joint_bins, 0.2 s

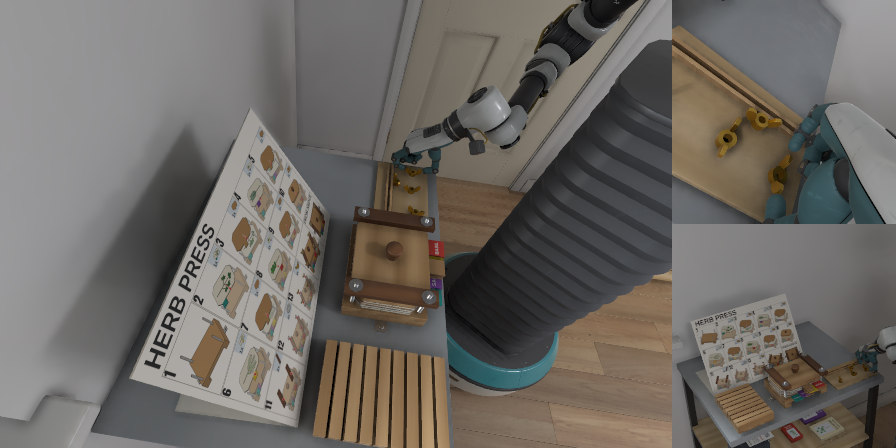R joints -34 22 111 -18 -62 75, 238 -399 19, 0 0 -100, 60 -80 0, 29, tips 17 17 107, 16 77 108, 7 43 74, -10 41 66, -22 39 59. Torso joints 460. Base. Camera 841 -142 608, -46 -37 -80, -70 71 8

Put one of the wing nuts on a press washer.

128 128 128 128 128 128 57 128 132 128 128 124 128 128 128 128 128 128 128 128 128 128 128 128 128 128
